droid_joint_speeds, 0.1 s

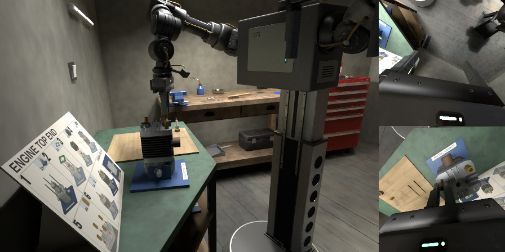R joints 112 14 -116 99 -66 18 -144, 522 -118 242, 0 0 -100, 66 75 0, 12. L joints -31 140 36 101 -74 39 136, 485 406 428, 0 0 -100, 0 100 0, 110. Torso joints 853. Base. Camera 848 605 425, -48 -83 -30, -86 51 -4

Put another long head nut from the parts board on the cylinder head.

[-0.05, 0.01, -0.02, -0.01, 0.03, -0.05, -0.01, 1.00, 0.00, 0.01, 0.01, 0.02, 0.00, 0.00, 0.03, 0.00, 0.000, 0.000, 0.000, 0.00]
